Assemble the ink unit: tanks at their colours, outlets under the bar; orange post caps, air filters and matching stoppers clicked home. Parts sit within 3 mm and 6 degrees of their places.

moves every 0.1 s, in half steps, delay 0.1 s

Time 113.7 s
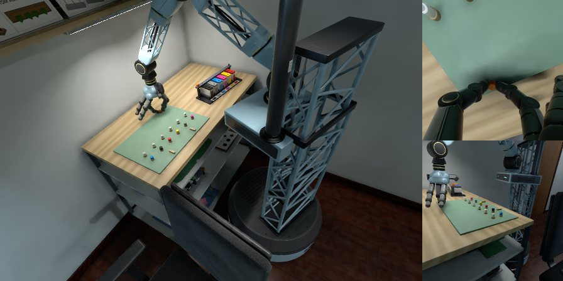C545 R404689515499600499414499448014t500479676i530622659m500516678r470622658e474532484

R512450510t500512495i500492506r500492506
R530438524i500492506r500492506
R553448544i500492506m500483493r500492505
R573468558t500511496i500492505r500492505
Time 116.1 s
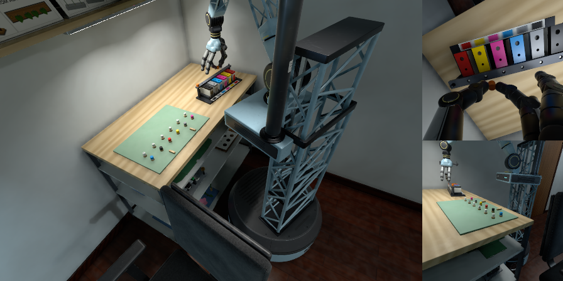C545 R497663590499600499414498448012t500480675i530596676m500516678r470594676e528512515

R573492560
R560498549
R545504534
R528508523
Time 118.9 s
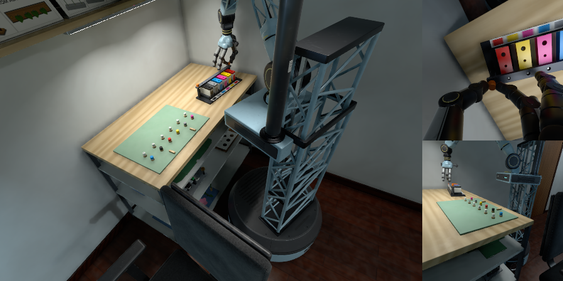C545 R514666605501600501414502449013t500480676i530596676m500516678r470594676e534517524

Rt500499500
Rt500499500
Rt500498500i500502499m500501500r500502499
Rt500494500i500505497m500505500r500506498
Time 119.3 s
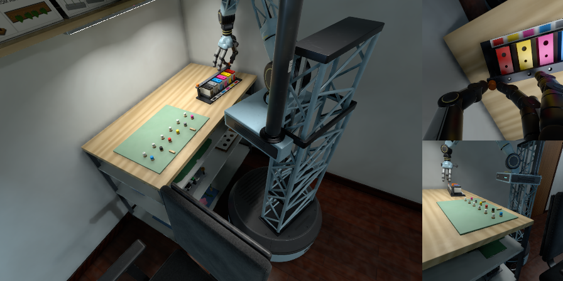C545 R514667605501600501414502449016t500479676i530596676m500518678r470594676e534517524

Rt500493500i500516491m500508500r500518491
Rt500495500i500518489m500506500r500520489
Rt500498500i500518488r500518488
R498496500500498500500t500502500i500514489m500498500r500514489
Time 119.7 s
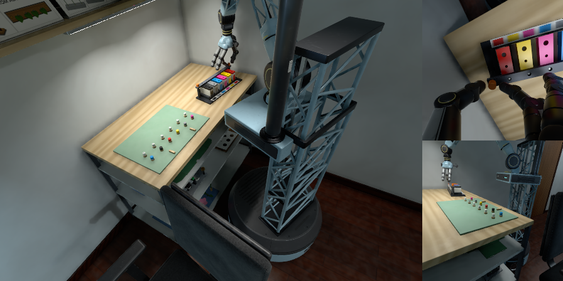C545 R514667605501600501414502449028t500473676i530611667m500525678r470612667e534517524

R498482498500494500500i500510492r500510492
R492474486500492500500i500507495m500498500
R475474461500490502500r500504497
R455482435498492502500
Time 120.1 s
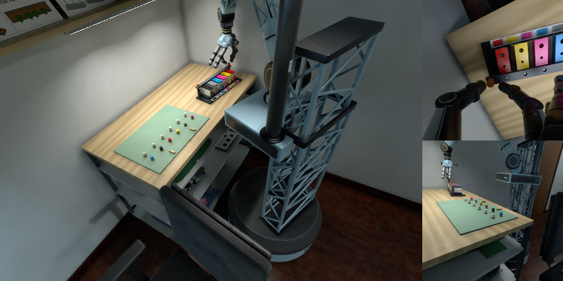C545 R513663603501600501417501445025t500475676i530624658m500523678r470624658e535515522

R442494416
R437504407498498502500
R436510403
R436508405
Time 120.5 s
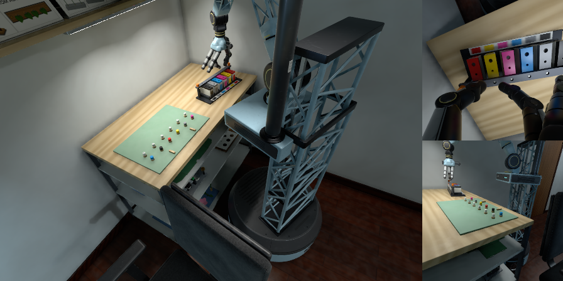C545 R500663585500600500418500442024t500475676i530624657m500523678r470625657e532510513

R434508405498498502500e471484456
R436508405
R436510403
R436510405497500504500
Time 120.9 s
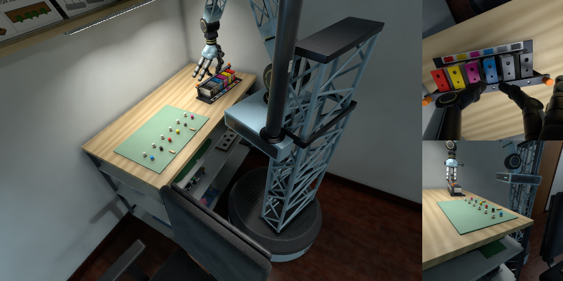C545 R487665565499600500419499442024t500475676i530624657m500523678r470625657e527506504

R436510405
R438508406498498502500
R436508405498498502500
R436508405
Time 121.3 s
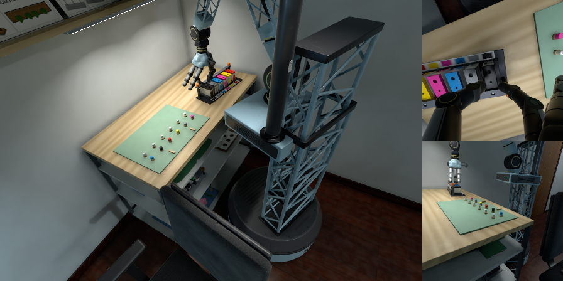C545 R473667545498600499419498441024t500475676i530624657m500523678r470625657e522504496

R438508406497498504500
R436508403e468498462
R436510405e464502461
R436512405498500502500e464504465
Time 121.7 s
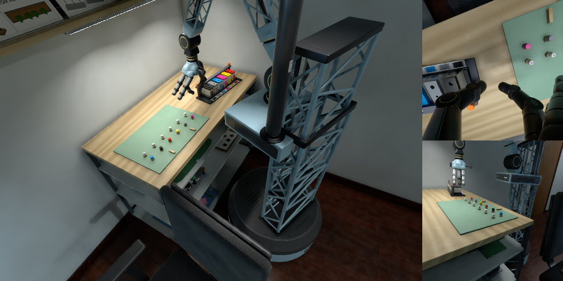C545 R460668525496600498420496440024t500475676i530624657m500523678r470625657e515504488

R437514407e463506469
R444522415497498504500e460512475
R455540433e455520490
R471550456
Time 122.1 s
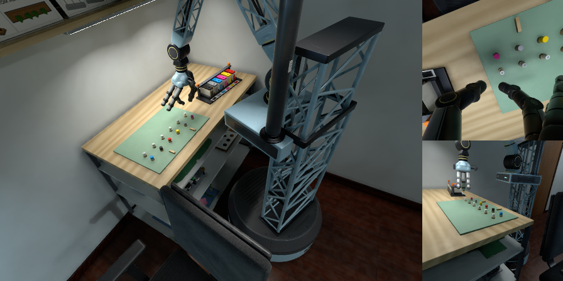C545 R447673506495600497420494440024t500475676i530624657m500523678r470625657e507505481

R484544477
R492532486
R497520493
R500512498
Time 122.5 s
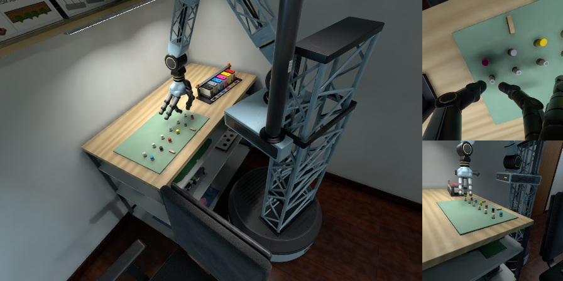C545 R444681501495600496420494440024t500475676i530624657m500523678r470625657e499510481

hold
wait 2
R500500502
hold
hold
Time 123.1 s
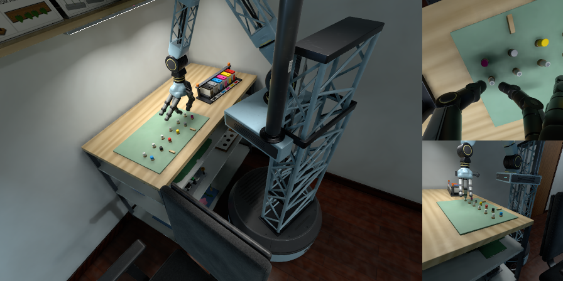C545 R444682501495600496420494440024t500475676i530624657m500523678r470625657e498511482

hold
R500510500
R500518500t500502500m500498500
R500524502t500505500m500495500
R500522502t500505500
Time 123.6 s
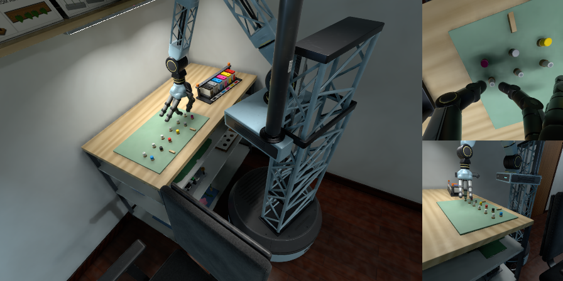C545 R444685502495600496420494440023t500476676i530624657m500522678r470625657e496512483

R500514500t500505500m500495500
Rt500505500m500495500
Rt500505500m500495500
Rt500505500m500495500
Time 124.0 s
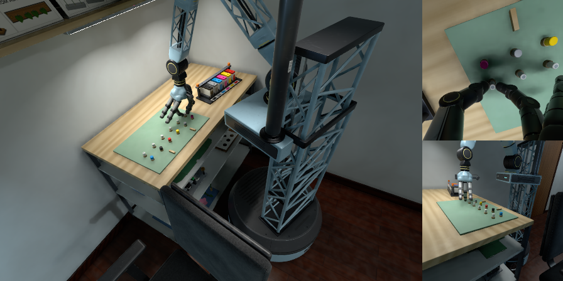C545 R444687502495600496420494440011t500481676i530624657m500516678r470625657e494514484

R502498500t500502499m500496498
R502488500t500506497i500497503m500490495r500497503
R502474502t500510495i500493506m500484492r500493506
R510452514t500511495i500493506m500483492r500491507
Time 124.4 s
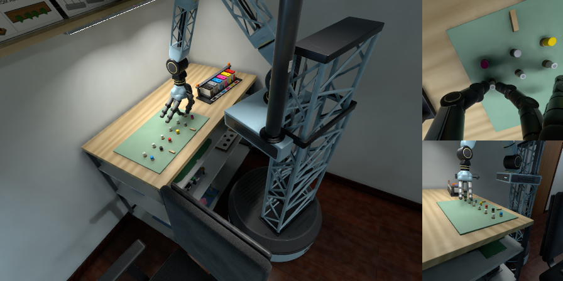C545 R444685502495600496420494440008t500483676i530623658m500514678r470624658e495513484

R521436530i500492506m500483493r500492506
R541444554i500492506r500492506
R556464573i500492506r500492505
R564478585i500492505r500492505
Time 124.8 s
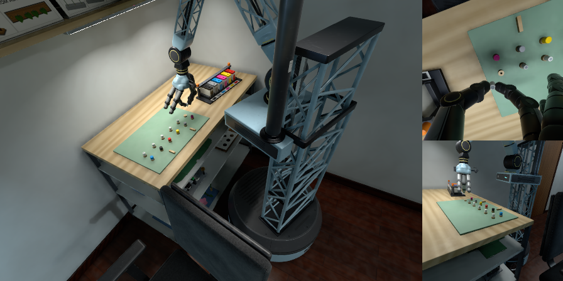C545 R450674510495600497420494440007t500483675i530614666m500514677r470614666e505507483

R566480587i500492505r500492505e545490530
R568482585i500494504r500492505e542492528
R566482587i500493504r500492505e540494527
R565482589r500492504
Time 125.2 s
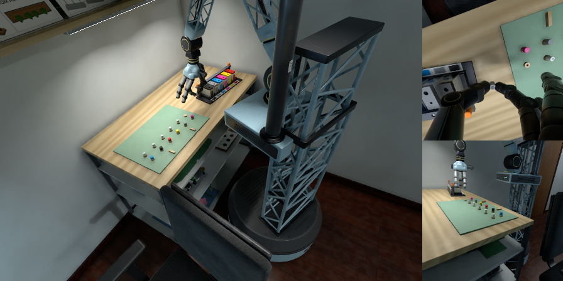C545 R464670528495600496420493440007t500483675i530605672m500514677r470604672e516504490

R566482587i500497501
R566482585i500497501r500496502
R568482585i500497501r500497501
R568482587i500496502r500497501
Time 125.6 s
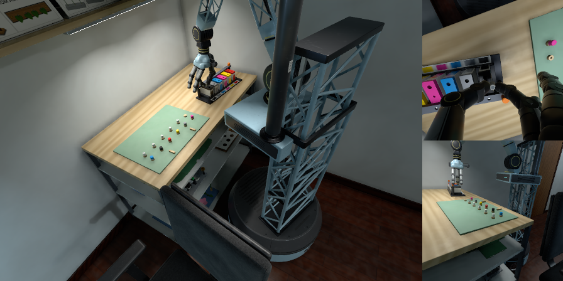C545 R478666546495600496420493440007t500483675i530600674m500514677r470597675e525503497

R566482587i500496502
R566482587
R566482587
R566482587e524508527
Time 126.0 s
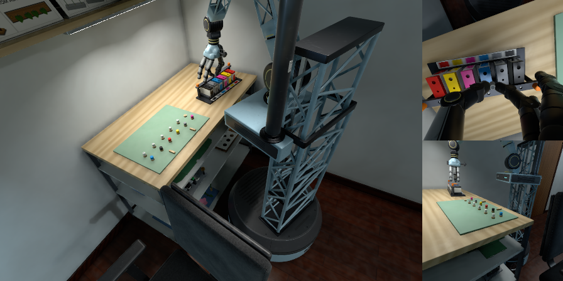C545 R492662564495600496420493440007t500483675i530596676m500514677r470594676e533504503

R566484587
R564486587
R564494583
R553514568
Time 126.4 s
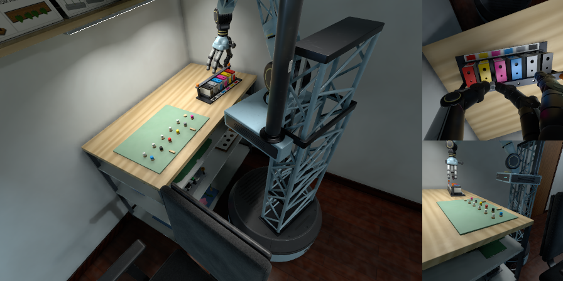C545 R505659582495600496420493440007t500483675i530595676m500514677r470594676e538506510

R538534548
R521540528
R510532514
R503520507
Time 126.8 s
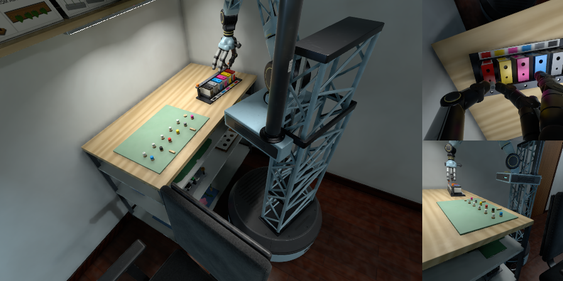C545 R512666592495600496420493440007t500483675i530595676m500514677r470594676e541511519

R502512502
R502506500
hold
hold
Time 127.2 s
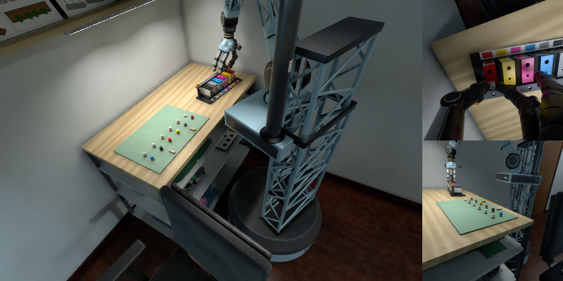C545 R513668592495600496420494440007t500483675i530595676m500514677r470594676e541513521

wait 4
R498500502
R498502502
hold
R500504502
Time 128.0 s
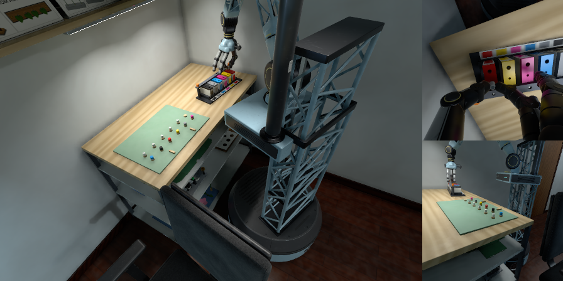C545 R513668592495600496420494440007t500483675i530595676m500514677r470594676e540513521

R500504502
R498506502
R500506500
R500506500
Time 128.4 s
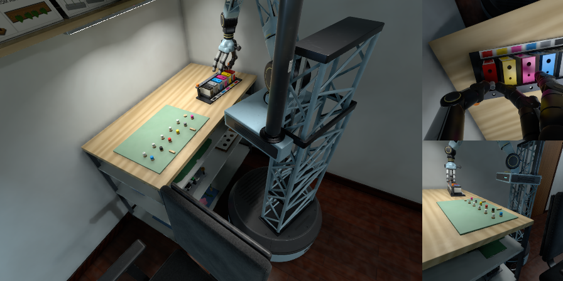C545 R512669593495600496420494440007t500483675i530595676m500514677r470594676e540514522

hold
hold
hold
Rt500508497m500488495
R500502500t500503499m500496499
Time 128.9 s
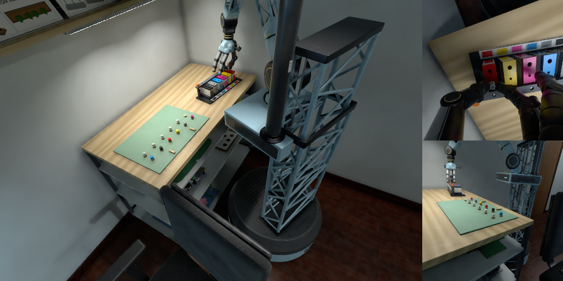C545 R512670593495600496420494440007t500483675i530595676m500514677r470594676e540514522

Rt500499500m500501500
hold
Rt500499500
Rt500499500m500500499
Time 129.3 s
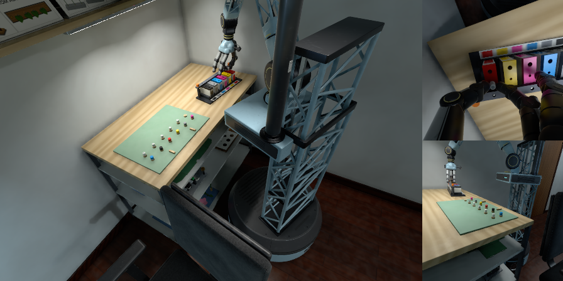C545 R512670593495600496420494440011t500482676i530595676m500516678r470594676e540514522

Rt500497500m500502500
Rt500493500i500510495m500506500r500510495
Ri500517491m500506500r500517491
Rt500496500i500518489r500517491
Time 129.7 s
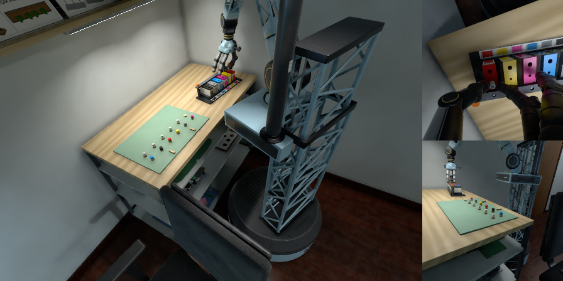C545 R512670593495600496420494440018t500478676i530600674m500519678r470598674e540514522

R500496500500502500500i500514490m500502500r500516490
R500484498500506500500i500510493r500514489
R492474488500508500500i500511491r500512491
R476472465500510500500
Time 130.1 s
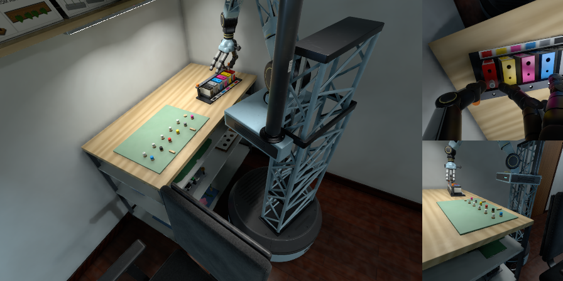C545 R512668592495600496419494442023t500476676i530618663m500522678r470618662e540514522

R456478441500508500500i500505495r500504497
R443490423i500503498r500501499
R436500413e467480456
R435506411498502500500e465484457
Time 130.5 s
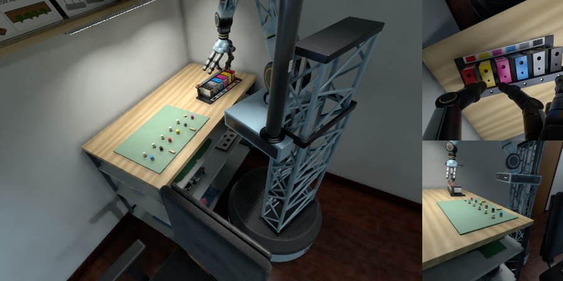C545 R503665579495600497416494446023t500476676i530625657m500522678r470624658e537509513

R433506409e467486457
R435506409
R435506409
R435506411500500500500
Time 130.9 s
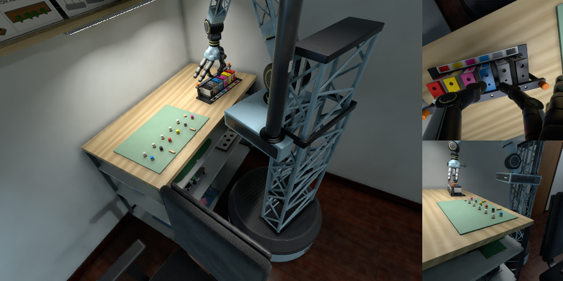C545 R489666560495600496416494447023t500476676i530625657m500522678r470624657e530505504

R435506411
R435504411
R435506409
R435506411500502502500
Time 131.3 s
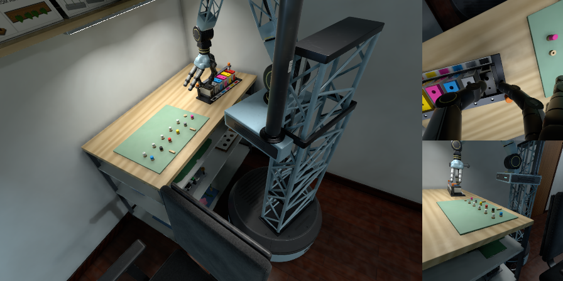C545 R475667542495600497415494447023t500476676i530625657m500522678r470624657e524503496

R435506411
R435504411
R435506411e461502458
R435506409498500500500
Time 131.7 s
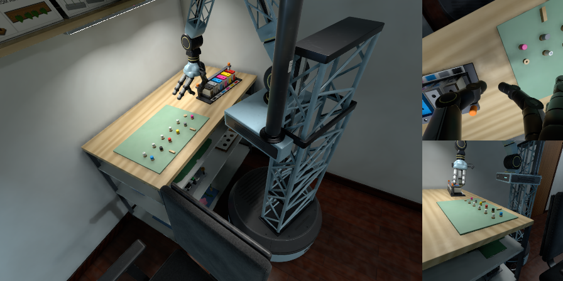C545 R461668523495600497415494448023t500476676i530625657m500522678r470624657e517503488

R435506409
R435506411
R435508411
R435512411500502502500
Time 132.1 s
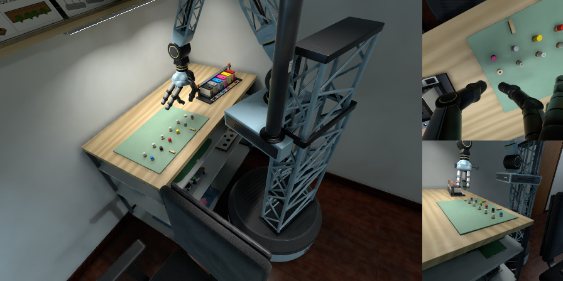C545 R447670504495600497415494448023t500476676i530625657m500522678r470624657e509504479

R441522420
R456536439
R473546461
R485542479
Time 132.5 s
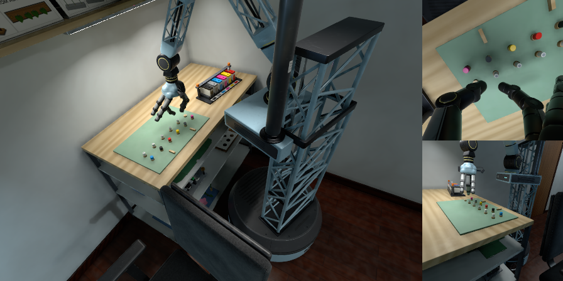C545 R436676489495600497414494449023t500476676i530625657m500522678r470624657e499508472

R492532490
R498520498
R500510500
R502502500500500500500
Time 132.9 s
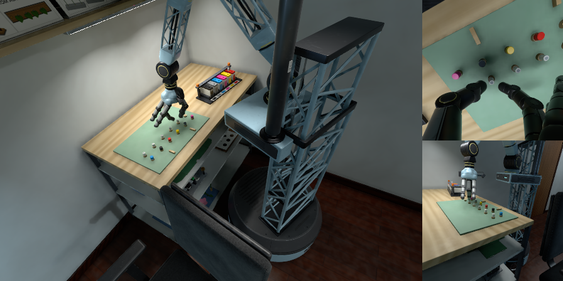C545 R435682487494600497414494449023t500476676i530625657m500522678r470624657e493512473

hold
R500500500
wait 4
R500510500
R500518500t500501500
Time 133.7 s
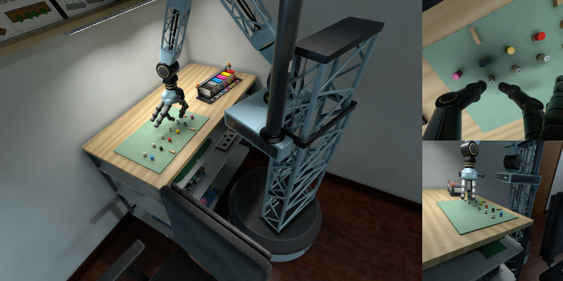C545 R435682487495600497414494449023t500476676i530625657m500522678r470624657e492512473

R500524500t500505500m500496500
R500520500
R502512500
Rt500504500m500496500
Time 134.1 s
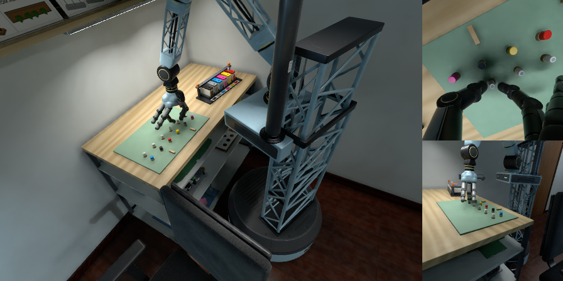C545 R435686487495600497414494449018t500479676i530625657m500520678r470624657e489514474

Rt500504500m500496500
R500500500t500504500
Rt500504500m500496500
R500496500t500502499i500499501m500496499
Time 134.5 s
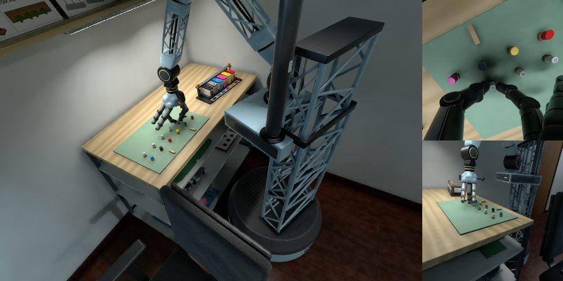C545 R435687487495600497414494449011t500482676i530625657m500516678r470624657e489515474

R500484500t500506497i500496504m500490496r500494505
R503464505t500510496i500493506m500484493r500493506
R510438514t500510496i500491507m500484493r500493506e546464484
R521428530t500510496i500490508m500484493r500492506
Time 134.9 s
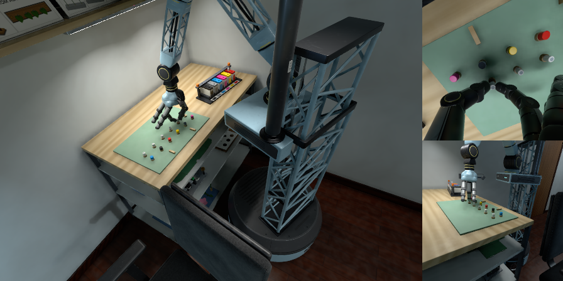C545 R435684487495600497414494449008t500484675i530621660m500515677r470620661e492513474

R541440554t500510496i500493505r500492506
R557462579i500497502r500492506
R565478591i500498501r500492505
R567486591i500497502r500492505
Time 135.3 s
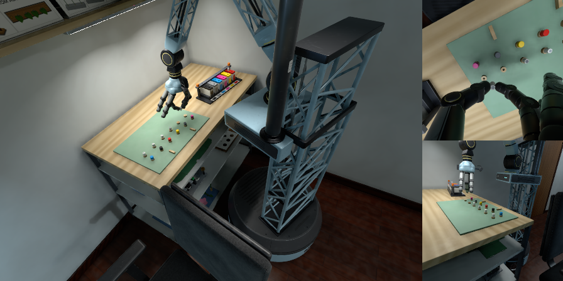C545 R443671498494600497414493449007t500484675i530610669m500515677r470612667e505505475

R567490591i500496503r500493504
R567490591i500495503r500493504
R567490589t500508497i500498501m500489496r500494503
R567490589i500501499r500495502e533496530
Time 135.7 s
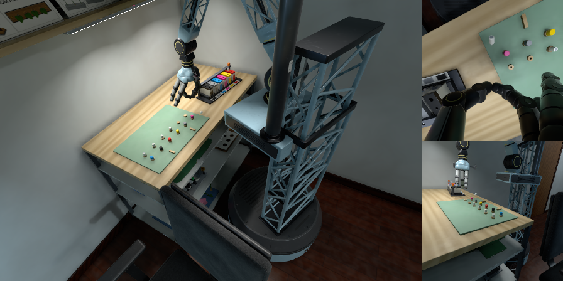C545 R457669517494600497414493449000t500488674i530606672m500507674r470603673e514503484

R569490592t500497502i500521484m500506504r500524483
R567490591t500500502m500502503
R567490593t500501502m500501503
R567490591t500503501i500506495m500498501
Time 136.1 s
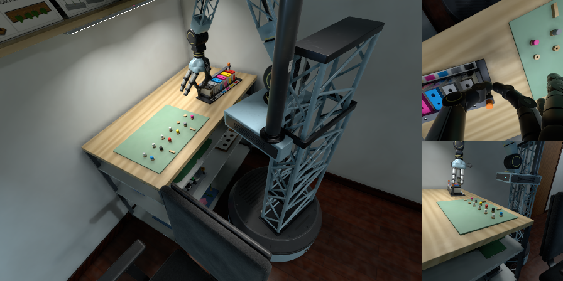C545 R471667536494600496414493449000t500487675i530619662m500510677r470617663e522502492

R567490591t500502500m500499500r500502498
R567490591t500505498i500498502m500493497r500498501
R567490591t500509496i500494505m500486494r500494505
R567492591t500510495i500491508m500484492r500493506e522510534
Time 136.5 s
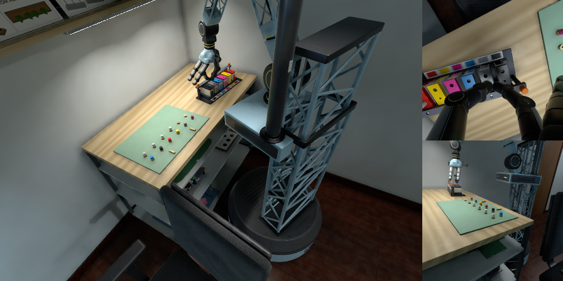C545 R485664555494600496414493449000t500489676i530625657m500509678r470624658e529503500

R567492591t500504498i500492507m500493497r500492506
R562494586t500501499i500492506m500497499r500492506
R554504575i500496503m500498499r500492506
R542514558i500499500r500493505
